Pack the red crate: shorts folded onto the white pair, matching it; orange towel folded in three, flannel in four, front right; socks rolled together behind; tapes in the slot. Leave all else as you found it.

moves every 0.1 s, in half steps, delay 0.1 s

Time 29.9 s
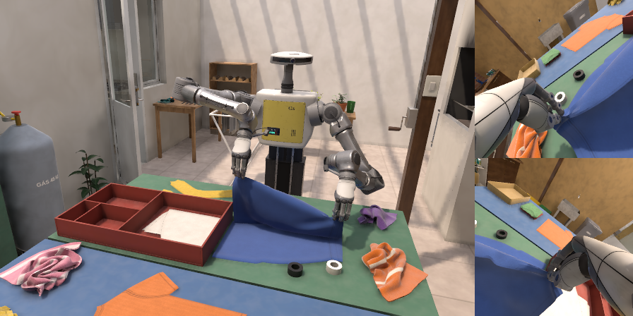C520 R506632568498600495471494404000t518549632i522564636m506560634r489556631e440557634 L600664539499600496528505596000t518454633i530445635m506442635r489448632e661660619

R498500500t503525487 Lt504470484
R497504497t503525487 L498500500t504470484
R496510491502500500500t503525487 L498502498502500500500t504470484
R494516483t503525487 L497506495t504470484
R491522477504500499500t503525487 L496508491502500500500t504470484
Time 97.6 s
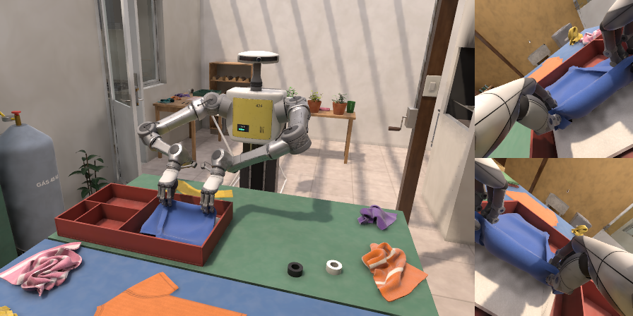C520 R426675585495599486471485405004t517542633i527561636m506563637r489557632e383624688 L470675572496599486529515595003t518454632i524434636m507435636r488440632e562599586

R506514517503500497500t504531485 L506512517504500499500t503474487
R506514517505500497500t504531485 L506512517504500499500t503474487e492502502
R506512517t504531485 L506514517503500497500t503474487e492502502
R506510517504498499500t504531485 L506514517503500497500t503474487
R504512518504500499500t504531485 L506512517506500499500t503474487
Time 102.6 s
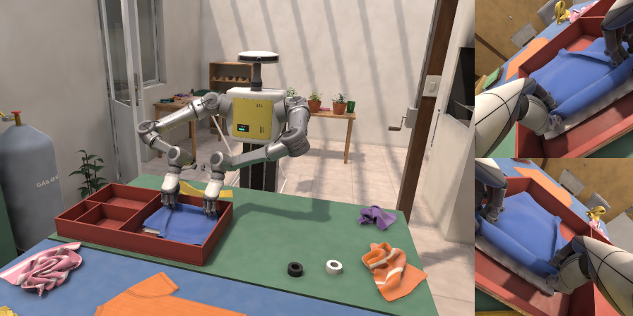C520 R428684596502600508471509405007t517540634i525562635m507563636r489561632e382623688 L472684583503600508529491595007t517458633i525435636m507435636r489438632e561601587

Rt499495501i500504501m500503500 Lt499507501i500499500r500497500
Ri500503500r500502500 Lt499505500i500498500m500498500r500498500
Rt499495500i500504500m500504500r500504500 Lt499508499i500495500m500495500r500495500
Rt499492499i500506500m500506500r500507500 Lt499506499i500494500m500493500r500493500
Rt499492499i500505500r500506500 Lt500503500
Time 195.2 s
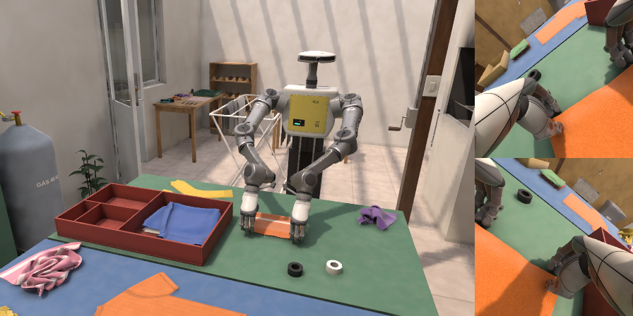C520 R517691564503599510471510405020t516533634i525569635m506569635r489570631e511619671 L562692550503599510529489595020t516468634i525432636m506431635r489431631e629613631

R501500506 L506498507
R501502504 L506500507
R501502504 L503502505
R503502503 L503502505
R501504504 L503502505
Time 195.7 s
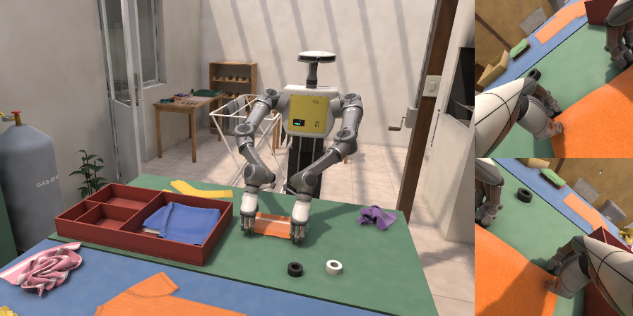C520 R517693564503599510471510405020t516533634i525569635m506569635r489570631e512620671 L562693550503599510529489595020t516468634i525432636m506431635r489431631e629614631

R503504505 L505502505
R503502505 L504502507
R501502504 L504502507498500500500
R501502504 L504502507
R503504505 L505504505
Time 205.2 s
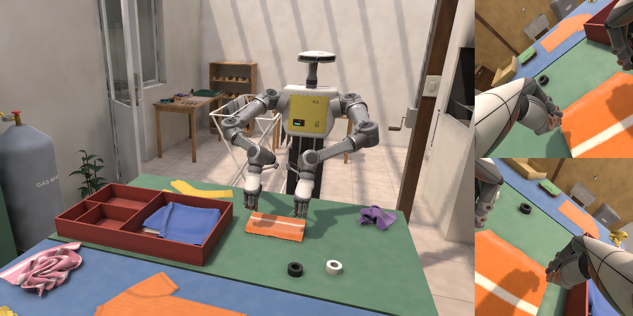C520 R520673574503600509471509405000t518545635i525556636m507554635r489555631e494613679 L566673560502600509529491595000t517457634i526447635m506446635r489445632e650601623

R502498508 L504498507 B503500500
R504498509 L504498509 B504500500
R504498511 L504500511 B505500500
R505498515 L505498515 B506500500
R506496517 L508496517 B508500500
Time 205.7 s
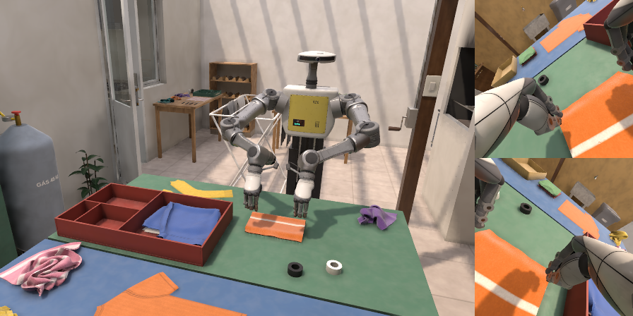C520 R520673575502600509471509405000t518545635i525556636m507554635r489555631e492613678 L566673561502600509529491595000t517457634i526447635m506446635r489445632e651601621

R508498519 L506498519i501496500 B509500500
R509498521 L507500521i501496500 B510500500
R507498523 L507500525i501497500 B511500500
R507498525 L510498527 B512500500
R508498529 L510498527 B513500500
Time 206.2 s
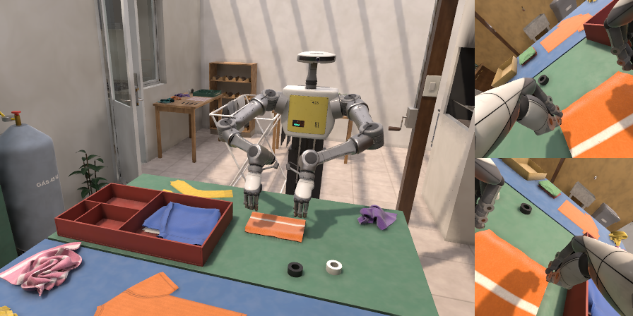C520 R520673575502600508471509405000t518545635i525556636m507554635r489555631e487614676 L566673561502600508529491595000t517457634i526447635m506446635r489445632e654602615

R510498528 L510498528 B514500500
R510498528 L511498530 B515500500
R511500530 L511498530 B515500500
R511500532e488500511 L511498532e510496500 B516500500
R511498534 L511498532i500497500 B516500500
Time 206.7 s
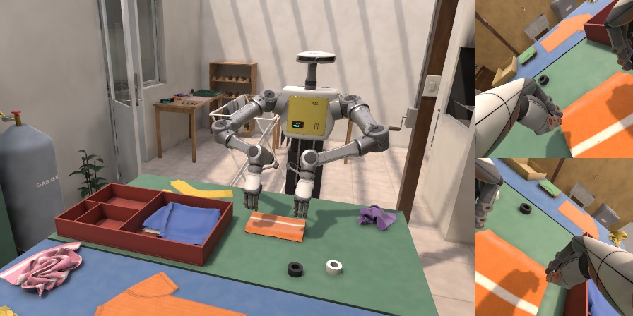C520 R520673575503600508471509405000t518545635i525556636m507554635r489555631e480615672 L566673561502600508529491595000t517457634i526447635m506446635r489445632e657602607

R509496535 L511498532i500497500 B517500500
R511498534 L511500534 B517500500
R511498534 L511498534i501497500 B517500500
R511498534 L512500536i501497500 B517500500
R511498534 L512498536i501497500 B517500500
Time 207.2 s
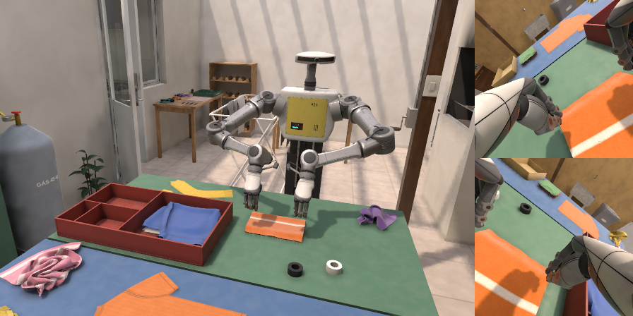C520 R520673575502600508471509405000t518545635i525556636m507554635r489555631e473617668 L566673561502600508529492595000t517457634i525447635m506446635r489445632e659602599

R511500534 L511498534i501497500 B517500500
R511500534 L511498532i501497500e508498500 B516500500
R511498532 L511498532i501497500e508496500 B516500500
R511498532 L511498532i501497500 B516500500
R511498530 L511498530 B516500500
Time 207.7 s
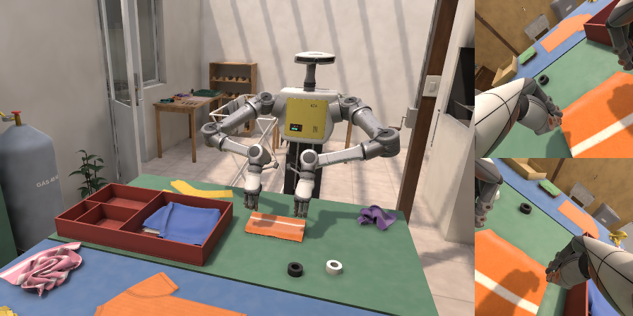C520 R520673575502600508471508405000t518545635i525556636m507554635r489555631e468618664 L566672561502600508529492595000t517457634i526447635m506446635r489445632e661602591

R510498528 L510500528 B515500500
R508498529 L508500529 B514500500
R510498527e493498508 L508498529 B513500500
R510498527 L508496527 B512500500
R507498523 L507498523 B511500500
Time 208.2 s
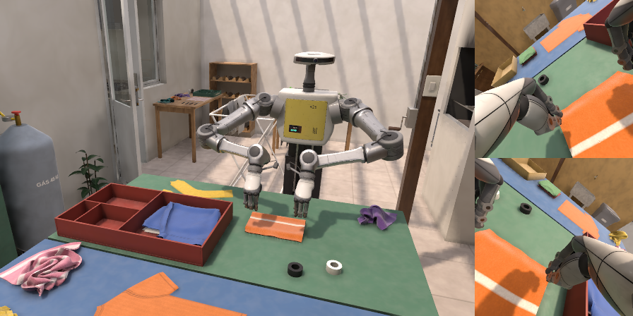C520 R520673575503600508471509405000t518545635i525556636m507554635r489555631e464618660 L566673561502600508529491595000t517457634i526447635m506446635r489445632e661603584

R507500521 L508500519 B510500500
R506498519 L506498519 B509500500
R506498517 L506498517 B507500500
R505498513 L505498513 B506500500
R506498511 L504498511 B505500500
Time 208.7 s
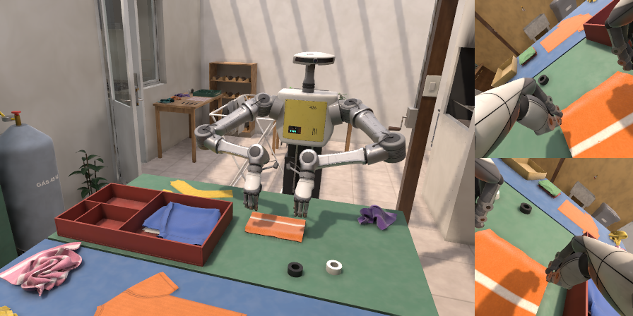C520 R520673575503600509471509405000t518545635i525556636m507554635r489555631e461619658 L566673561502600509530491595000t517457634i526447635m506446635r489445632e661604580

R504498509 L504498509 B504500500
Lt501496499 B503500500
R501498504 L503498503
Li500497500
L501498504
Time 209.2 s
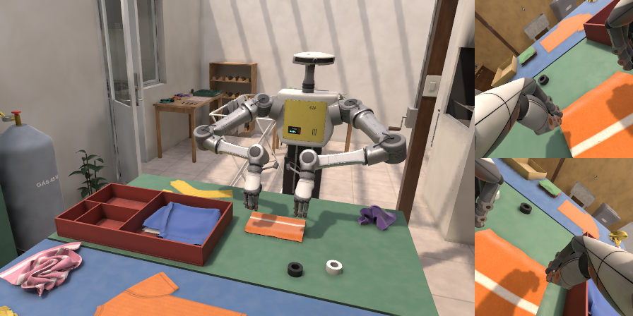C520 R520673575503600509471509405000t518545635i525556636m507554635r489555631e461619657 L566673561502600509529491595000t517457634i526447635m506446635r489445632e661604579

hold
R502498502 Li501497500
Li501497500
Lt501497499i501497500
Li501497500
Li501497500
Li501497500
Li501497500
Li501497500
R500498498502500500500t500502499i499498499m500501500r500501500 L500498498502500500500t500498499i501495501m500499500r500499500
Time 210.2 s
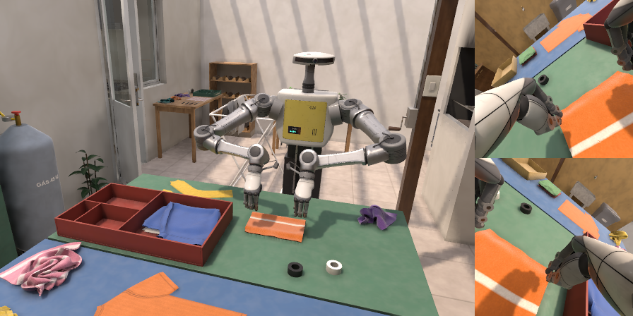C520 R520673575503600509471509405000t518545635i525556636m507554635r489555631e461619657 L566673561502600509529491595000t517457634i526447635m506446635r489445632e661604579

R498498490508500498500r500501500 L498500490508500498500t500500499i501494501m500498500
R496500482511500496500t500497500i500502500m500504500r500504500 L496500482511500496500t499506500i501493500m500494500r500495500
R493500477515500495500t500498500m500502500r500501500 L493502477515500495500t499505500m500497500r500497500
R490502472519500494500t499497500i500503500m500504500r500503500 L490504472519500494500t499505500i501491500m500495500r500495500
R489504466521500493500t500499500i500501500m500501500r500501500 L489504466523500493500t500502500i500494500m500496500
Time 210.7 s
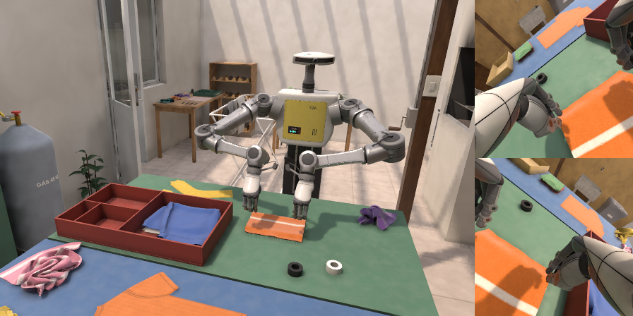C520 R519673571506598519471520406000t517543634i525558636m507557635r489558631e463616651 L564673557506598519529480594004t517462633i526441635m506442635r489441632e657602578

R489508468523500493500t499497500i500503500m500504500r500504500 L491506467523500493500t499504500i499493500m500493500r500494500
R489508470521500493500t500499500i500501500m500501500r500501500 L492508471521500493500t500502501i499497500m500496501r500496500
R492510473520500496500t499496500i500504500m500504500r500503500 L494510473519500494500t499505501i499495500m500494501r500494500
R493510477518500496500t500499500i500501500m500500501r500500501 L493512477517500494500t500502501i500498500m500497500r500497500
R494512483515500495500t499497500i500503500m500503500r500503500 L496512482513500495500t499504500i500496500m500495500r500495500
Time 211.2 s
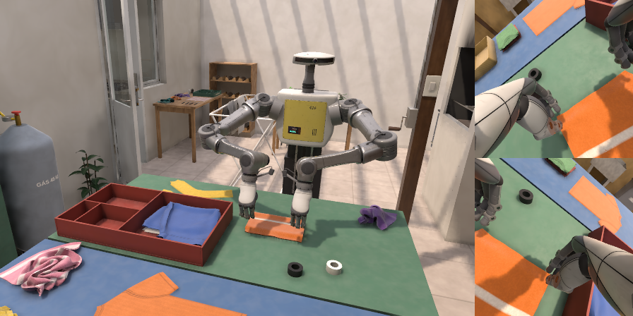C520 R516676563512591539473540413006t517540634i525561636m507562635r489562631e471614642 L562676549512591539527459587018t516467634i525432636m506433636r489433631e647601578

R497512488513500495500t499494500i500506500m500506500r500506500 L497512488511500496500t499506500i500494500m500493500r500493500
R499514494510500498500t499491500i500509500m500509500r500509500 L498514492511500496500t499509500i500491500m500491500r500490500
R501514496508500498500t498490500i500511500m500511500r500510500 L497514497510500498500i499493500m500492500r500492500
R500516500508500498500t498489500i500511500m500511500r500511500 L498518500508500498500e474508503
R500520502508500498500r500508500 L502520502508498498500
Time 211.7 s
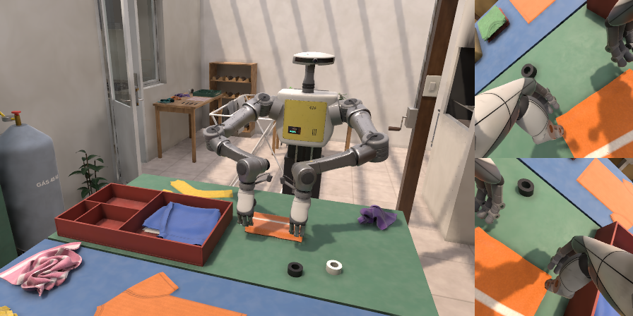C520 R516680561515586549475551418027t515529635i525573636m507573635r489572631e476614638 L561680547515586549526449582037t514476634i525422636m506422636r489422632e641603578

R500524502508500498500 L502522502507498496500t500501500
R500526502506500499500 L503526503505500497500
R503524503504500499500 L501526504504500499500
R503522505 L503524505502500500500
R501518506502500500500 L503518505
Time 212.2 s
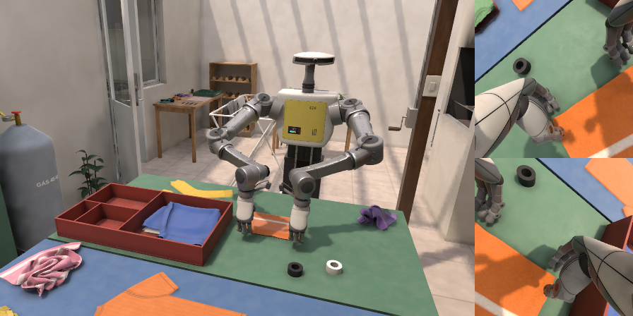C520 R516687561516582554476557421039t514523634i525578636m507578635r489579631e479618636 L561687547516582555524443579039t514477634i525422636m506421636r489421632e637607579

R501512506 L503512505500500500500
R503506503 L501506504
hold
hold
hold
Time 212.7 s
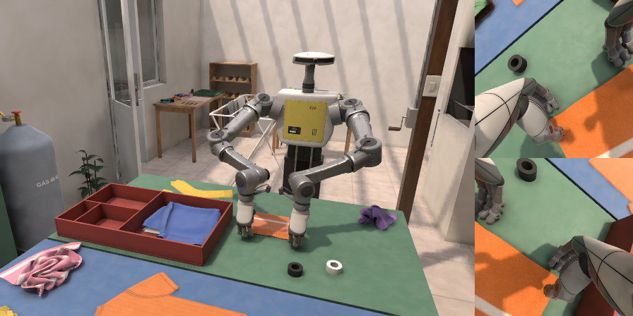C520 R516690562517582555476557422039t514523634i525578636m507578635r489579631e480619636 L561690548517582555524443578039t514477634i525422636m506421636r489421632e637608580

hold
R500498502
R500498500
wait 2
R501498504496500501500 L503498503498500500500
R501498506492500502500e493498504 L503498505494500501500i500501500m500501500r500501500
R502498508489502504500 L504500507488500503500
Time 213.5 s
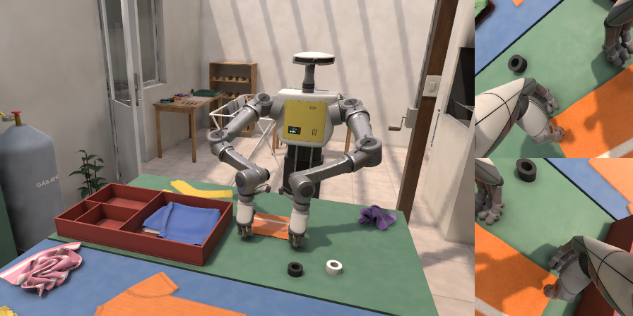C520 R516690561516583553476556421039t514523634i525578636m507578635r489579631e479619637 L561690548516583554524444579039t514477634i525422636m506421636r489421632e638608580

R504498509487502505500t500501500i500499500m500499500r500499500 L504500507485500505500t500499500
R504500511483500506500 L504500509483500506500m500501500r500501500
R504500511481500506500t500502500i500498500m500498500r500498500 L506500511481500506500t500498500i500501500m500502500r500501500
R504502511478500505500 L505502513479500507500m500501500r500501500
R506502511478500505500m500498500 L504500511479500507500t500498500i500502500m500501500r500502500
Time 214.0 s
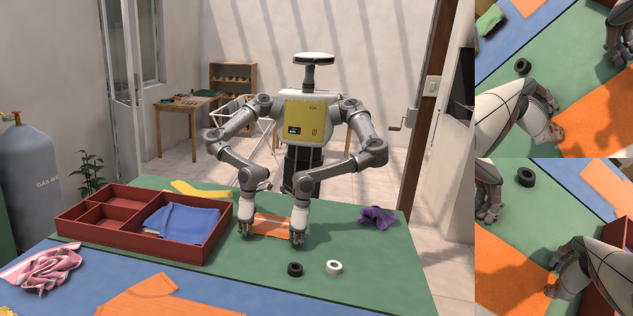C520 R516691563512591540473542413036t514525634i525577636m507577635r489577631e473621644 L562691549513591540526458587036t514476634i525423636m506423636r489423631e646609579

R505502513479500507500t500501500i500499500m500499500r500499500 L504502511479502509500r500501500e523506501
R505502513479500507500r500499500 L506502511479500509500m500501500r500501500
R504502511481500506500t500501500i500499500 L504502511481500506500
R504500509485500505500m500499500r500499500 L504502509485500505500i500501500r500501500
R504502507488500503500 L504500507489500504500t500499500m500501500
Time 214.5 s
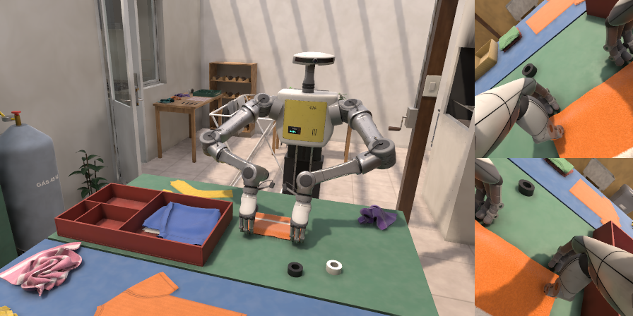C520 R517691565506597522471523407033t514526635i525575636m507576635r489576631e469625650 L563692551507597522529477593033t514474634i524425636m506424635r489424631e652611580

R503500505492500502500 L503500505493500504500
R503500503496500501500 L501500504
R501498504498500500500 L500498502498500500500
L500498502
R500498502
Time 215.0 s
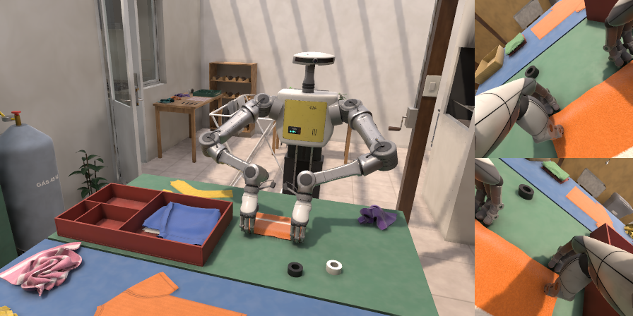C520 R517692565505598517471518406033t514526635i525575636m507575635r489575631e468626652 L563692551505598517529482594032t515473634i524426636m506425635r489425631e654612580

hold
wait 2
R500502502 L500502502
R500504502 L500504502
R500504502 L500504502
R502502502 L500502502
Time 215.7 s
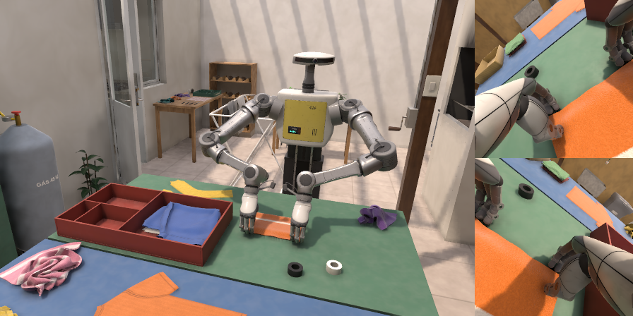C520 R517693565505598517471518406033t514526635i525575636m507575635r489575631e468627652 L563693551505598517529482594032t515473634i524426636m506425635r489425631e653613581

R502502502 L502504502
R500504502t500501500 L502504502
R500504502 L501504504
R500504502 L501504504
R500504502t500501499 L500506502
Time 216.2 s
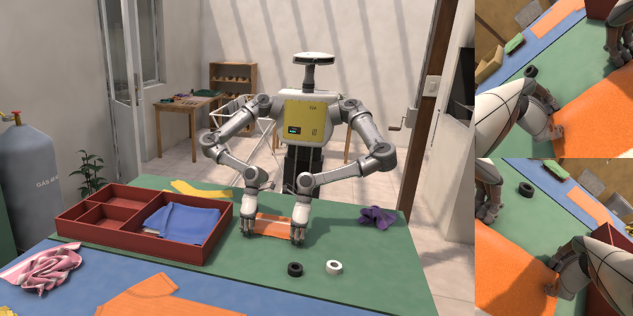C520 R517694565505598517471518406032t514526635i525575636m507575635r489575631e468627652 L563694551505598517529482594032t515473634i524426636m506425635r489425631e653614581

R500498502 L500498502
hold
Rt500501500
hold
hold
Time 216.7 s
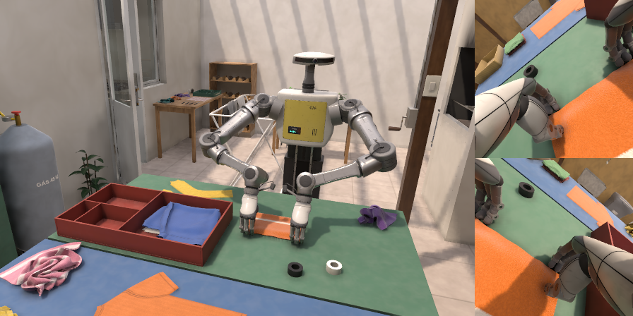C520 R517694565505598517471518406032t515527634i525575636m507575635r489575631e468627652 L563694551505598517529482594032t515473634i524426636m506425635r489425631e653614581

hold
Rt500501500 L502500502
R502500502
R502502502 L502502502
hold
hold
L500502502
hold
Rt500502500 Li501499500
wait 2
Rt500503500i500497500m500497500r500497500 Lt500497500i500502500m500503500r500503500
Rt501505500i500495500m500495500r500495500 Lt501495500i500505500m500505500r500505500
R500502502i500495500m500495500r500495500 L503504503m500505500r500505500
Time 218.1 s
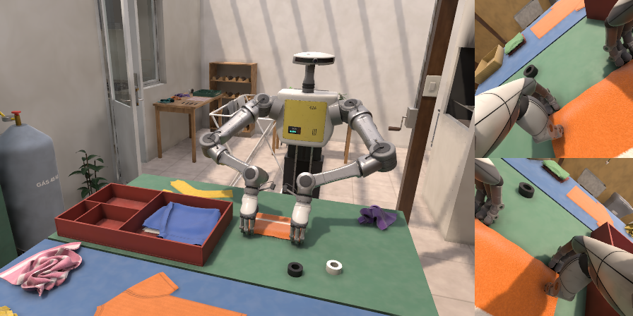C520 R517694565505598517471517406029t515528634i525573636m507573635r489573631e469627652 L563694551505598517529482594030t515473634i525427635m506427635r489426631e653614581

Rt501505500i500495500m500495500r500495500 Lt501494500i500505500m500505500r500505500
R500502502t501505500i500495500m500495500r500495500 L502502502t501494500i500505500m500505500r500505500
Rt501506500i500494500m500495500r500495500 Lt501494500i500505500m500505500r500505500
Rt501507500i500494500m500494500r500495500 Lt501493500i500505500m500505500r500505500
Rt500503499i500494499m500494499r500495500 L500504500t501497499i500505500m500505500r500505500
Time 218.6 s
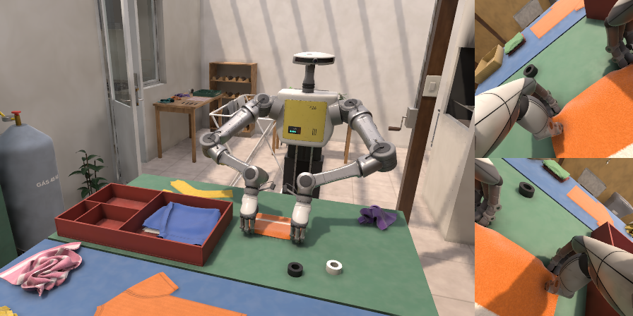C520 R518694565505598517471518406018t515531635i525564636m507566636r489565631e469627652 L563694551505598517529482594017t515469635i525435635m506435636r489435631e653614581

Ri500494500m500493499r500495500 Li500505500m500506500r500505500
Ri500495500m500493499r500495500 Li500506500m500506500r500506500
Ri500495500m500493499r500494500 Li500506500m500506500r500506500
Ri500494500m500492499r500494500 Li500506500m500506500r500506500
Ri500494499m499492498r500494500 Li499506499m500506500r500506500
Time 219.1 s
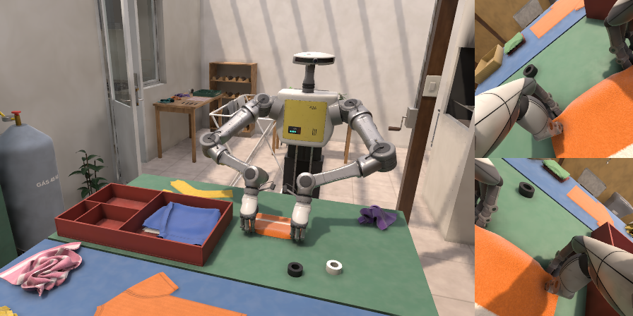C520 R517694565505598517471518406012t515530635i525557636m507560637r489557632e469627652 L563694551505598517529482594009t515469635i525444636m506444636r489444632e653614581

Rm499491498 Lt501487497i498506498m500503498
Rt501512497i498495498m499495497 L502502502t503474492i497512495m500506496
Rt503525493i496490496m499493496 Lt505463485i496517492m499509494
Rt504536486i495484492m499490494r500499500 Lt504464485
Rt504534486i496483492 Lt504465485m500511494
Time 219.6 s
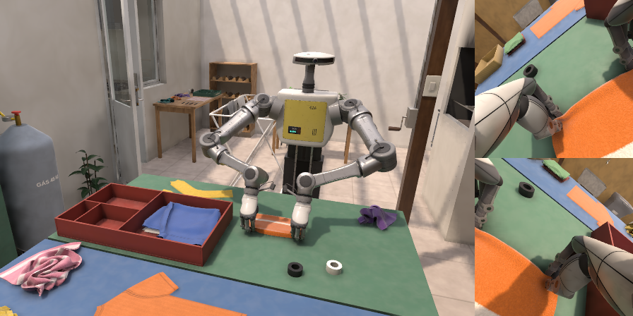C520 R517694565505598517471518406000t516536634i524552635m506553635r489552632e469628652 L563694551505598517529482594001t516465634i524448635m505446635r489448632e653614581

Rt504533485i496482491m500490495 Lt504465485i496518491
Rt504533486 Lt504465485i496519490m499512494
Rt504533486i495481491 Lt504465485i495520490
Rt504533486m499489495 Lt504465484
Rt504533485 Lt504465485
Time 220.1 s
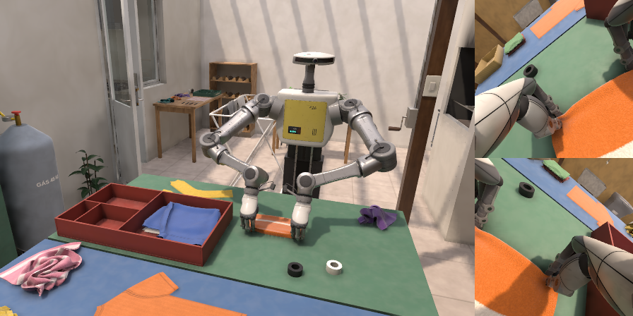C520 R518694565505598517471518406000t516538634i525551635m507553635r489551632e469627652 L563694551505598517529482594000t516463634i526448635m503447635r489449631e653614581

Rt504534485m499488495 Lt504465485i494519491
Rt504534485 Lt504465485
R500502502t504534485 L500502502t504465484
R501498504t504534485m501489494 L500498502t504465484
R501492504t504534485 L503492503t504465484
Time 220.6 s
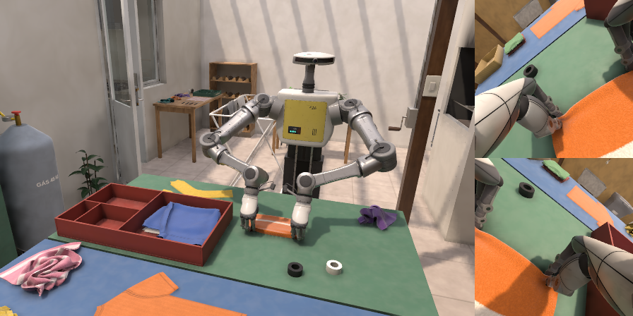C520 R518694565505598517471518406000t516538634i525551635m504551636r489551632e468627652 L563694551505598517529482594000t516463634i525448635m502448635r489450631e653614581

R501484506t504534485 L503484505t504465484
R502476508t504534485 L503478505t504465484
R502470508498498502500t504534485 L504472507t504465484
R502468510t504534485 L504468509t504465484
R503468512t504534485 L504468509t504465484
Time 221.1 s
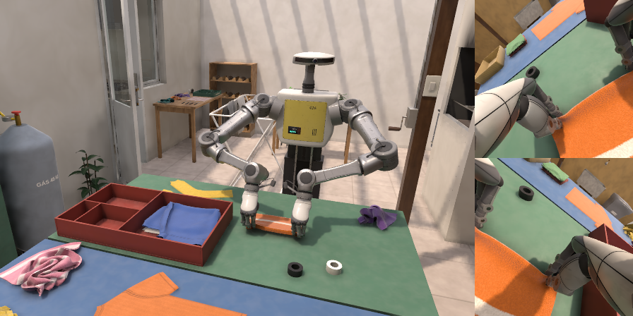C520 R518689566504599516471517406000t516538634i525551635m506552636r489551632e467625653 L563689553505598517529482594000t516463634i525448635m502448635r489450631e655611580

R504470511t504534485 L504468511t504465484
R505470513t504534485 L505470513t504465484
R506470517t504534485 L506470517t504465484
R504472520t504534485 L506470519t504465484e503478495
R506472519t504534485 L506472519t504465484
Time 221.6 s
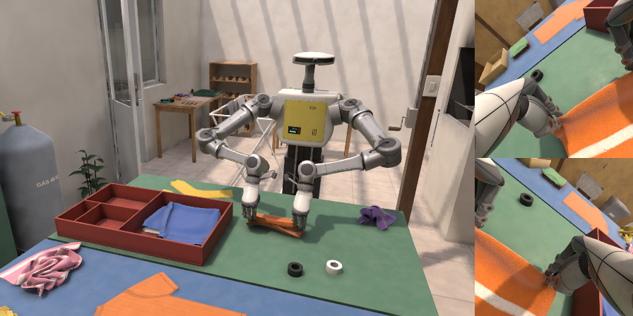C520 R519681570504599516471517406000t517538634i525551635m506552636r489551632e464622654 L564681556505598517529483594000t516463634i525448635m502448635r489450631e657606579

R506472519t504534485 L507472521t504465484
R507472521t504534485 L509474521t504465484
R507474523t504534485e492484502 L509476521t504465484
R509476523t504534485e492484502 L507478523t504465484
R507478523t504534485 L507478525498500498500t504465484
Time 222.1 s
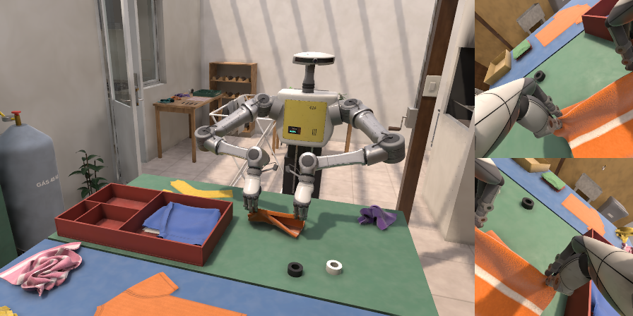C520 R520674575504599516471516406000t517538634i525551635m506552636r489551632e462618655 L566674561505599517529483594000t516463634i525448635m502448635r489450631e660603579

R507478525500500500500t504534485 L509478525t504465484
R508478527t504534484 L510478527498500500500t504465484
R510480528498500500500t504534484 L510478527t504465484
R510480528t504534484 L510480528498500500500t504465484
R508482529498500500500t504534484 L508482529498500500500t504465484
